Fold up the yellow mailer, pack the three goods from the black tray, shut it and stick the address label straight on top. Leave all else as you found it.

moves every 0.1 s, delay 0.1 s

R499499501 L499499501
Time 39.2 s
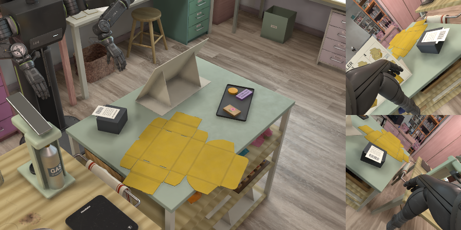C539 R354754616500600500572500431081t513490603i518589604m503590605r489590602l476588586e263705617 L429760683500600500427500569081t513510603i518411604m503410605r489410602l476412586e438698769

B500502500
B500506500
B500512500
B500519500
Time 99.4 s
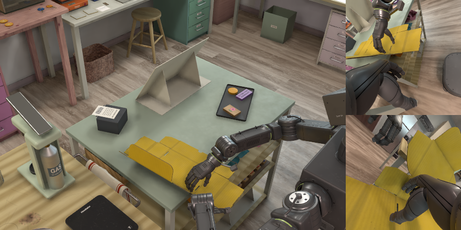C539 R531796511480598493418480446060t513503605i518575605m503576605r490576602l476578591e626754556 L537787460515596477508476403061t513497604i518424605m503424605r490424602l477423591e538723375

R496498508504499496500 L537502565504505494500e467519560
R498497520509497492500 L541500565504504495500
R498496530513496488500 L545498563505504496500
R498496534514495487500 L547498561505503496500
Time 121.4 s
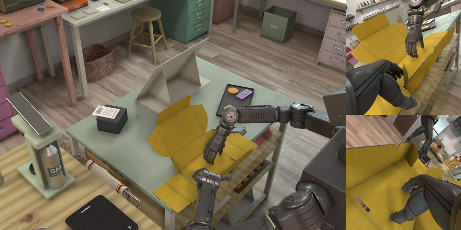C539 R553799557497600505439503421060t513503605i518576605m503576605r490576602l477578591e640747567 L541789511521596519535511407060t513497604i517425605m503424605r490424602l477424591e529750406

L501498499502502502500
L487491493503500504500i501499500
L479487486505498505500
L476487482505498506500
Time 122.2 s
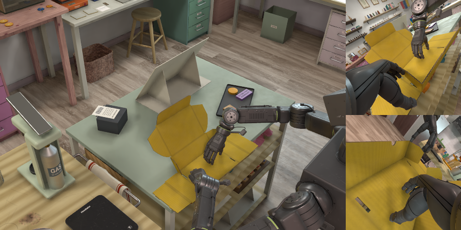C539 R554799557497600505439503421060t513503605i518576605m503576605r490576602l477578591e640747567 L535784506512596527534521408060t513497604i518424605m503424605r490424602l477424591e530747398

L496479503501495505500
hold
hold
hold
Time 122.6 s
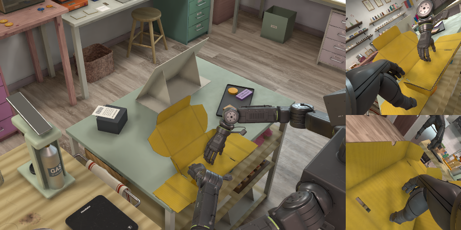C539 R554799557497600505439502421060t513503605i517576605m503576605r490576602l477578591e640747567 L533778506506596528537524410060t513497604i518424605m503424605r490424602l477424591e529745398

Ri501494501
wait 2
L495508488508495500500
L491516475515490499500
L493526461518487499500
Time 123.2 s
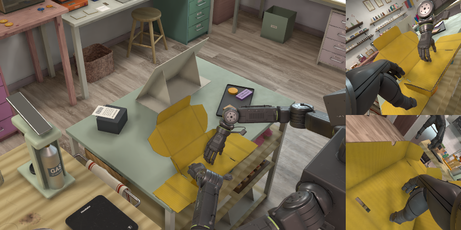C539 R554799557497600505439502421060t513503605i518576606m503576605r490576602l477578591e640747567 L533778506505595530538526411060t513497604i518424605m503424605r490424602l477424591e530745398

Ri500494500 L498532456517486499500
L506534461513488499500
L513535471510490500500
L516539483512489502500e531531482
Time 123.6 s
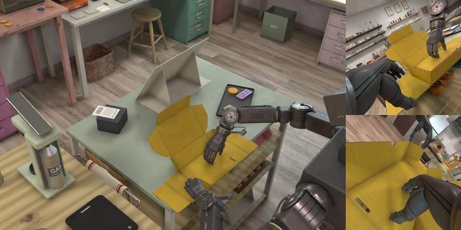C539 R553799556497600505439502421060t513503605i517575605m503576605r490576602l477578591e640747567 L530786494501588547551540424060t513497604i518424605m503424605r490424602l477424591e538746382

L517544491515488503500
L515544495516488503500
L511542498515489503500
L505540503514489502500
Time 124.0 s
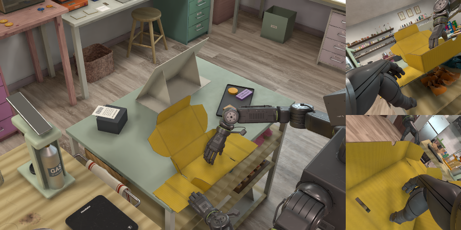C539 R554799557497600505439502421060t513503605i517575605m503576605r490576602l477578591e640747567 L535798491493580559558551437060t513497604i518424605m503424605r490424602l477424591e549758377

L500540508513490501500
L495535512510491500500e555550521
L491530514508494499500e541539525
Ri502495501 L487522517505497499500
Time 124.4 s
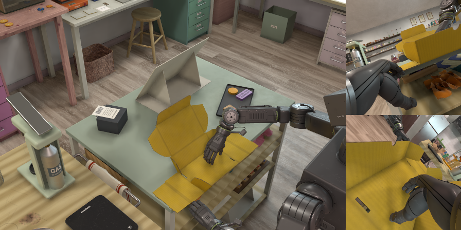C539 R554799557497600505439503421060t513503605i517575605m503576605r490576602l477578591e640747567 L535810493486571569564560452060t513497604i518424605m503424605r490424602l477424591e568776380

L484513517503500498500
Ri502496501m500499501 L485497511500504497500
Rm500499501 L488481503498508496500
Rm500499500 L492470499496511496500
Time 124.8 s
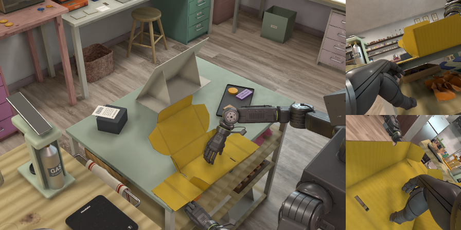C539 R554799557497600505439502421059t513503605i517574605m503576605r490576602l477578591e640747567 L531815498486568572566561456060t513497604i518424605m503424605r490424602l477424591e572782386

L497464499494512495500
L501462503493513495500
Ri502498501 L505462507492513495500
L508464512491514495500
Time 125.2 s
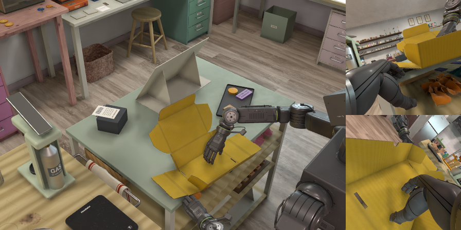C539 R553799557497600506439503421058t513503605i517574605m503575605r490576602l477578591e640747567 L530805498498571570563556445058t513497604i517427606m503425605r490424602l477424591e554769383

Ri502499501 L511466515490515494500i500495499
Ri502499500 L513470519488516493500
Ri502500500 L514475522487517493500i501495499
L512482519488515494500i502495500
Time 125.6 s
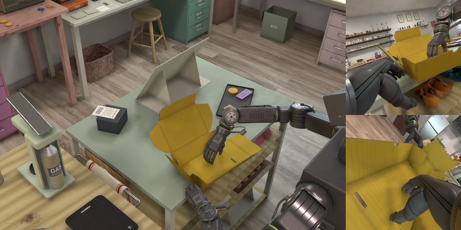C539 R553799557497600506439503421058t513503605i517574606m503575605r490576602l477578591e640747567 L533795502512578562556546431059t513497604i517426605m503424605r490424602l477424591e539754387

Ri502501500 L509489512492511496500
L502495499497505498500i502495500
L496501487501500499500i503496500
Ri502502501m500501500 L491508478504496500500
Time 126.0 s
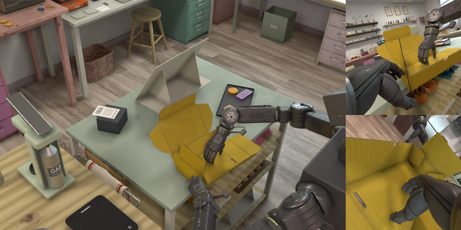C539 R553799557497600506439503421058t513503605i518573605m503575605r490576602l477578591e640747567 L536791506524582552549536420060t513497604i517424605m503424605r490424602l477424591e531744393

L490512474506495501500i502500500
Ri502502501 L494511474504495501500
Ri502503500 L501507475502497502500i501502500
L510500474498497504500i500502500
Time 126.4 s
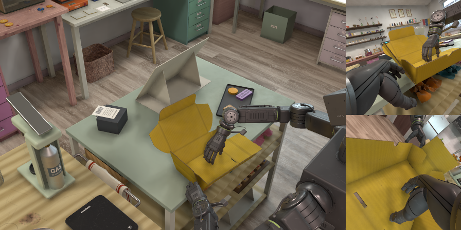C539 R554799557497600506439503421059t513503605i518574605m503576605r490576602l477578591e640747567 L533794499521580556552540424062t513497604i519421605m503424605r490424602l477424591e536746386

L518494472495498506500i500503500
L523491473492497508500i499502500
Ri501503500 L523490478490498509500
Ri501503501 L518493485
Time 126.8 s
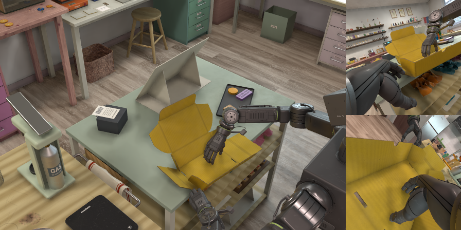C539 R554799557497600506439503421059t513503605i518575605m503576605r490576602l477578591e640747567 L537793491515583554552540425060t513497604i519424605m503424605r490424602l477424591e539742379

Ri501504501 L510496492495499504500
hold
hold
hold
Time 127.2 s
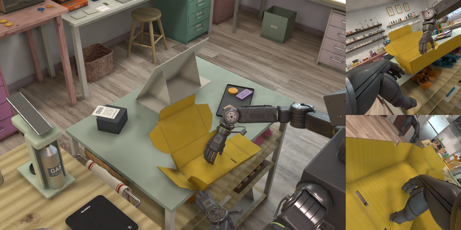C539 R554799557497600506439503421061t513503605i518577606m503576605r490576602l477578591e640747567 L541791486509587549551538423060t513497604i518424605m503424605r490424602l477424591e539739377

Ri501501500
R501506500i501500500 L500498502499502500500
R501495500 L497490510498509504500
R501481500502501498500i501499500 L494481520496517508500
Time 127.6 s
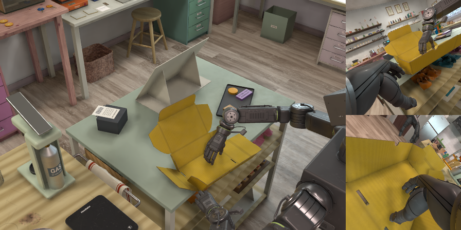C539 R554799557497600505439503421061t513503605i518578605m503576605r490576602l477578591e640747567 L541791487509587548551537422060t513497604i518424605m503424605r490424602l477424591e539739377

R502470501500506499500 L493473530495524511500
R504464501497512500500i499498500 L493468537494528513500
R507467503494520501500 L494468541493530514500e470484544
R509471507491527501500 L494470545492531515500e468480551
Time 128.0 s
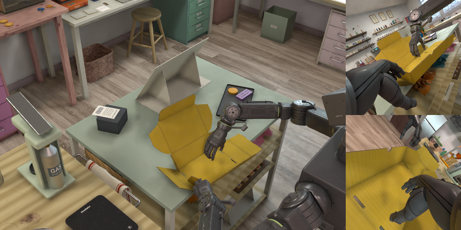C539 R554791557499600505434503425060t513503605i518576606m503576605r490576602l477578591e641744569 L538784495510591540526537411060t513497604i518424605m503424605r490424602l477424591e534737383

R510475511490531502500e529492512 L495473547492532515500
R511477514488533502500e531491512 L495476549492532515500
R512479517488533503500e533493510 L497481550491533514500
R513481519487533503500e533493509 L498485550491533514500
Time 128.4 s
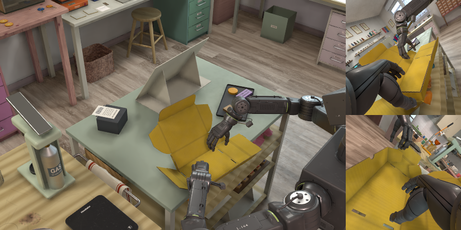C539 R557783560497600495413495451060t513503605i518576606m503576605r490576602l477578591e650741573 L536777510507595529490530405060t513497604i518424605m503424605r490424602l477424591e525731399

R514483523487533503500e533495507 L498492551490533513500
R515486526487533503500 L498498550490532512500
R515489529486533503500 L498506548490532511500
R516492531486532503500 L497514545490532511500
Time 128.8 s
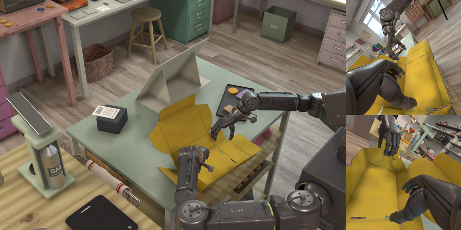C539 R561778567490598484402487485060t513503605i518576606m503576605r490576602l477578591e661739575 L535775525502599516455515412060t513497604i518424605m503424605r490424602l477424591e521729422

R516496533486532503500 L495524539490532510500
R516499535485532503500 L493533531489532509500
R516505537485532503500 L492541520491527506500
R515510538484532503500 L493545510493520504500
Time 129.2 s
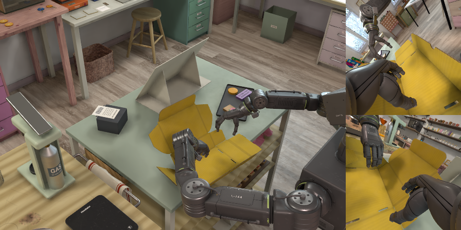C539 R565777578479594474404485522060t513503605i518576606m503576605r490576602l477578591e670739576 L533783537495600505426500432060t513497604i518424605m503424605r490424602l477424591e524732445

R514517538484531502500 L495543503496512503500
R512523536484531501500 L498538500
R509532533483530501500 L499529499
R506538529484528500500 L500522499
